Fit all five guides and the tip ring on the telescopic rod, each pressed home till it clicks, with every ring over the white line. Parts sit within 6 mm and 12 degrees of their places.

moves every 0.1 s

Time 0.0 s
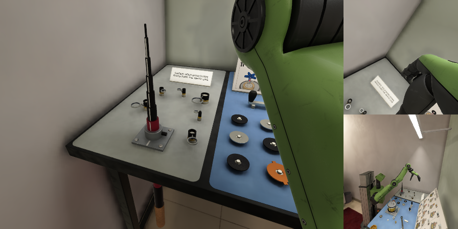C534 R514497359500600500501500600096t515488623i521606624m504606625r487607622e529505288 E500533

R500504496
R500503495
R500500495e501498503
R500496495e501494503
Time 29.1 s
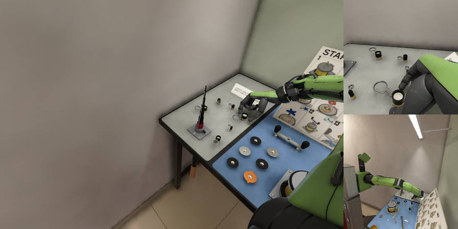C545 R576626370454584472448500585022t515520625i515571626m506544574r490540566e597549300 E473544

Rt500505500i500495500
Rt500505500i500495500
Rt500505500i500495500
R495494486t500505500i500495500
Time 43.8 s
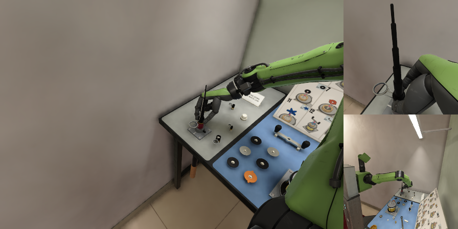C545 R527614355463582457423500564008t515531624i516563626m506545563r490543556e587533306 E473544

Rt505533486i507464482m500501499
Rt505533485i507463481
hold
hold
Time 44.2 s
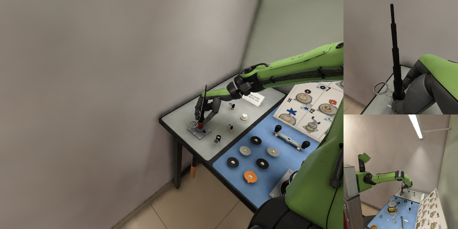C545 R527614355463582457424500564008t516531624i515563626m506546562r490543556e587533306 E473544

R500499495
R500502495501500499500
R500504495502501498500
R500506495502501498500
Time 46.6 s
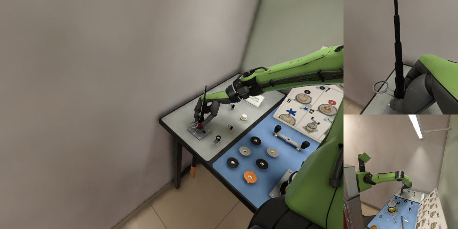C545 R527617354462583458426500567006t519532624i515561626m506545562r490543556e587534306 E473544

hold
hold
Rt500517494i503481493
Rt501500500i500499500
Rt500499500i500501500
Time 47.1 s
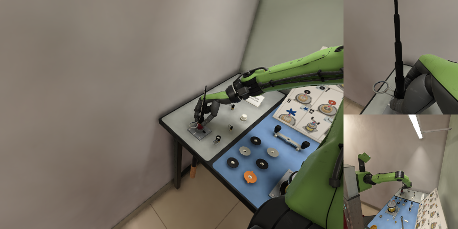C545 R527617354462583458426500567008t519531624i515562626m506545562r490543556e587534306 E473544

Rt500498500i500502500
Rt500497500i500503500
R500499496t499493500i500507499m500500502r500499502
Rt498491500i500509499m500497504r500499505
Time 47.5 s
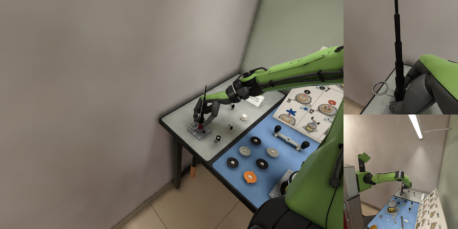C545 R527617354462583458426500567014t519527624i515567626m506545563r490542556e587534306 E473544

Rt497494500i500506499m500498508r500499506
Rm500498508r500499506
Rt498500500m500500506r500499505
Rm500501504
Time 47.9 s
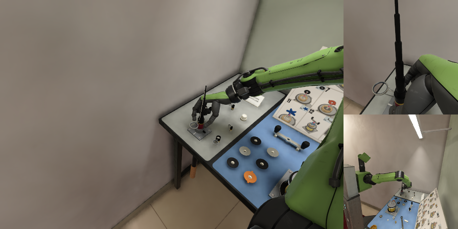C545 R527617354462583458426500567022t516521624i515573625m507543572r490541564e587534306 E473544

hold
Rr500500501
hold
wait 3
R501494497500498500500
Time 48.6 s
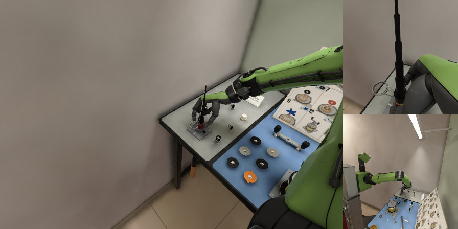C545 R527617354462583458426500567022t516521624i515573625m507544574r490541566e587534306 E473544

R501490497500496500500
R501487498500495500500
R501488497500496500500
R501492497
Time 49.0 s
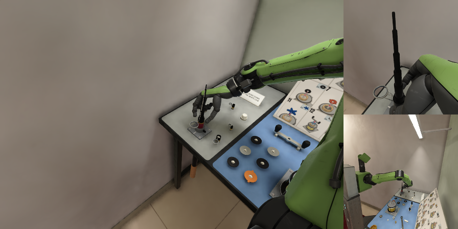C545 R527612355465582456422500562022t516521624i515573625m507544574r490541566e586531307 E473544

hold
R501498495
hold
hold
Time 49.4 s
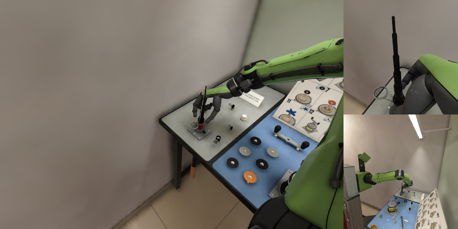C545 R527612355465583456422500562022t516521624i515573625m507544574r490541566e586531307 E473544

hold
hold
Rt499504500i500496500
hold
hold
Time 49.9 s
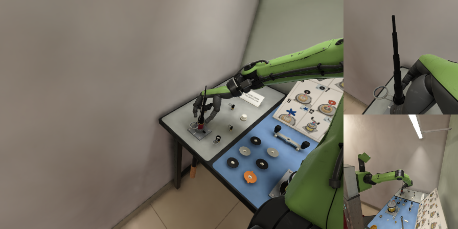C545 R527612355465583456422500562018t515524624i515570625m507544574r490541566e586531307 E473544

Rt500503500i500497500
Rt500503500i500497500
Ri500497500
Rt500503500i500497500
Rt500503500i500497500
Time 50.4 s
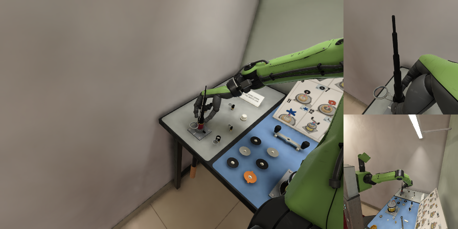C545 R527612355465583456422500562013t515528624i515567625m507544574r490541566e586531307 E473544

Rt500503500i500497500
Rt500503500i500497500
Rt500503500i500496500
Rt500499500i499500500
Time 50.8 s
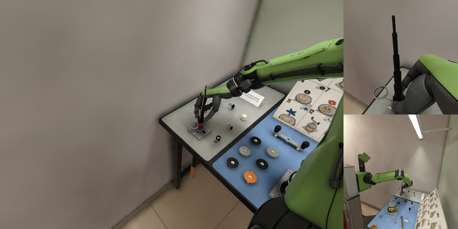C545 R527612355465583456422500562008t515531624i515564625m507544574r490541566e586531307 E473544

Rt500505499i500495499m500500499r500500499
Rt500506498i501494498m500500497r500500497
Rt500507498i501493498
Rt500507498m500500497r500500497
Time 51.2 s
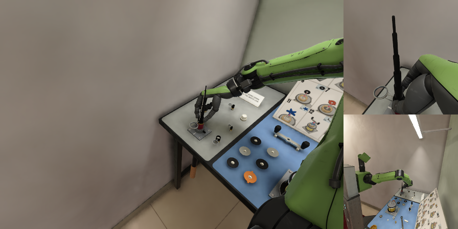C545 R527612355465583456422500562006t515532624i515562625m507544571r490541563e586531307 E473544

Rt500508498i501493498m500500497r500500497
Rm500500497
Rm500500497r500500497
Rm500500497
Rm500500497r500501497
hold
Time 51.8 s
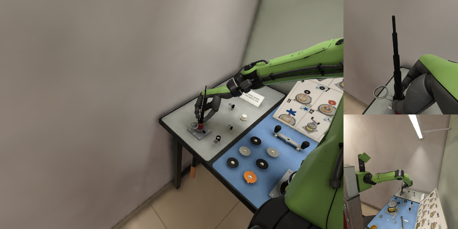C545 R527612355465583456422500562006t515532624i515562625m507544566r490541558e586531307 E473544

Rm500500497r500501498
hold
hold
Rm500501499r500501499
Rt500509497i501491497
Rt501514496i502486496
hold
Rt501514496
Rt501515495i503485495
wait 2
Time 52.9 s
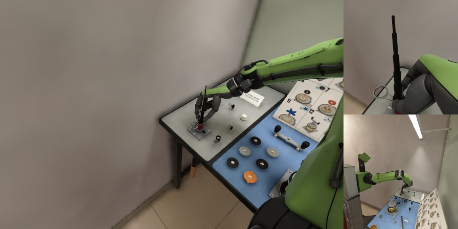C545 R527612355465583456422500562005t516533624i516561625m507545562r490543556e586531307 E473544

R501500495499502501500
R501500495497505502500
R502500496496506503500t501517495i502483494
R502501496496506503500t501520493i502480492
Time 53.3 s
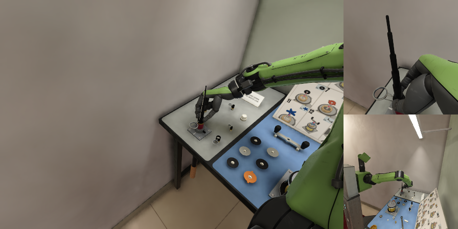C545 R528612355459579455426500567005t515533624i516561625m507545562r490543556e588533306 E473544

R501502496497505502500t502523491i503476490
R501505496499503501500t503526489i505474488
R501507496500502500500t504529487i505471486
R500509495501501498500t502531485i503468483
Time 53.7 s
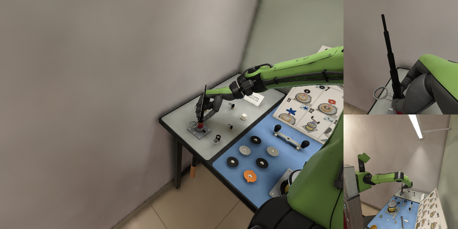C545 R528612356456578456429500570003t516534623i516559624m507545562r490543556e589535306 E473544

R500512495502501497500t503532485i506470485
R501514495
R501514495
hold
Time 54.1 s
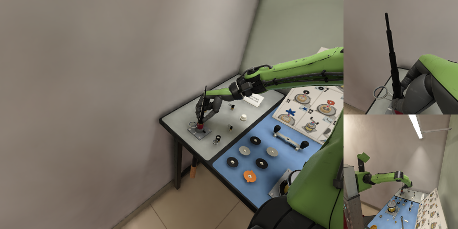C544 R528613357457580458429499570004t517533624i517559624m507545562r490543556e589534307 E473544

R501512495
R501509495498501500500
R501506495
R501503495498500500500
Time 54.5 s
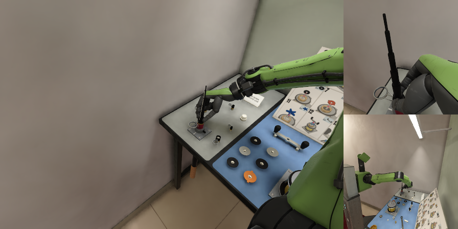C545 R528613356456579456429499570004t516534623i516560624m507545562r490543556e589535306 E473544

R501501495498500500500
R501499496
R501499495499501500500
hold
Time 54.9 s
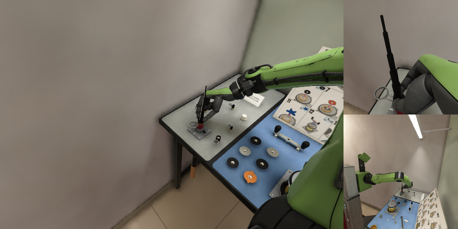C545 R528612355456577455429500570004t515534623i516560625m507545562r490543556e589535305 E473544

R500499496500500500500
hold
Rt503525490i504476489
Rt501509497i501491497
Rt500499500i499500500
Rt499498500i498501500
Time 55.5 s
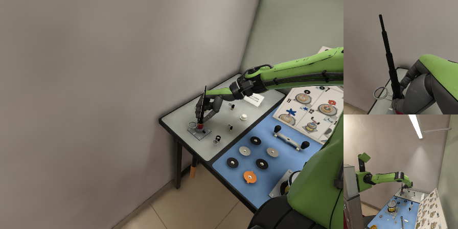C545 R528613355456577455429500570006t516533624i516562625m507545562r490543556e589535305 E473544

R500499495t499497500i499502500
Rt500497500i499503500
Rt500490500i499510499m500499505r500498504
Ri499511499m500498507r500497506
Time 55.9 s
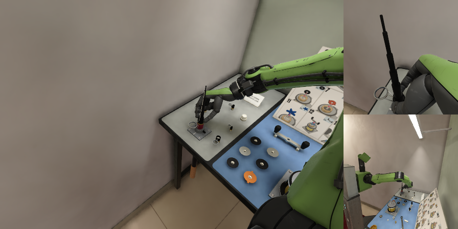C545 R528613355456577455429500570013t515528624i515567625m507545564r490542557e589535305 E473544

Ri500506500m499499508r500497507
Rm499500506r500499506
Rm500500504
Ri500499500m500500502
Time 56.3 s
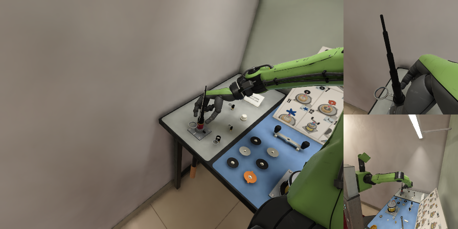C545 R528613355456577455429500570022t515521624i515573625m506543573r490540565e589535305 E473544

Rt500500501m500500502r500501501
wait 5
Rt500496500i500504500
R501500496500501500500t500492500i500508500
R503499498i500507500
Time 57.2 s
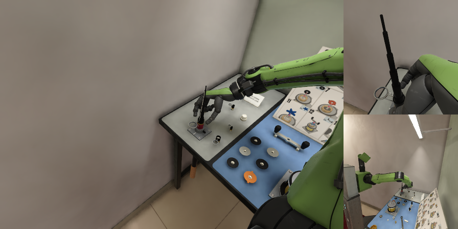C545 R528613355456577455429500570025t515519625i515575625m506543574r490540566e589535305 E473544

R507497501500502500500
R510496505500503500500
R513494508500504500500
R516488516500509500500
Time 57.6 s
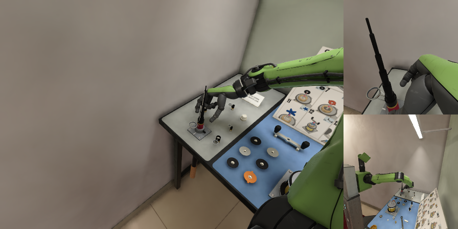C545 R531612358454577456431500573034t515513625i515580625m506543574r490540566e590536305 E473544

R518482524500513500500
R518478527500516500500
R516476528500518500500
R514477525500518500500
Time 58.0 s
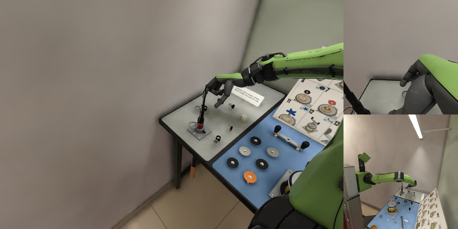C545 R538604373445577468450500586034t515513625i515580625m506543574r490540566e590534304 E473544

R512478521500516500500
R509483513500512500500
R506488506500508500500
R503494499501505500500
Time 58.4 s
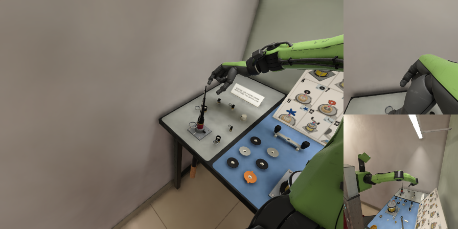C545 R542598384440577478466500594034t515513625i515580625m506543574r490540566e589532304 E473544

hold
R500498491500500500500
hold
hold
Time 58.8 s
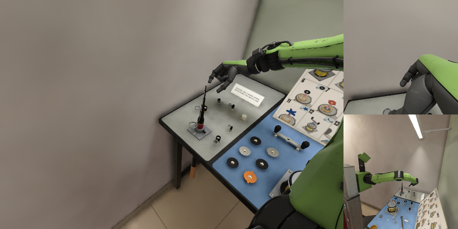C545 R543597384439577479467500595034t515513625i515580625m506543574r490540566e589532304 E473544

hold
R500503491e506514498
R500510491e506522498
R500518491e506529498
R500523491e506532497
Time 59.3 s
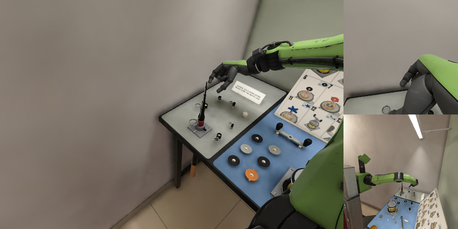C545 R543597384439577479467500594034t515513625i515580625m506543574r490540566e589532304 E473544

R500527491e507534498
R500526492e507533498
R500522492e506532498
R500520492e506531498
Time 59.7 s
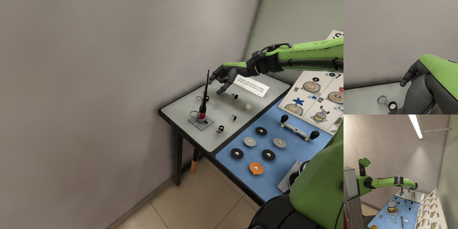C545 R543599384439577479468500595034t515513625i515580625m506543574r490540566e590533304 E473544

R500517492e505530498
R500512492e505527498
R499504492
hold
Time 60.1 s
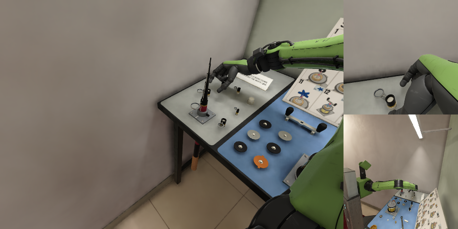C545 R543597384439576479467500594034t515513625i515580625m506543574r490540566e590532304 E473544

hold
hold
hold
R498502491500501500500t500506500i500496500
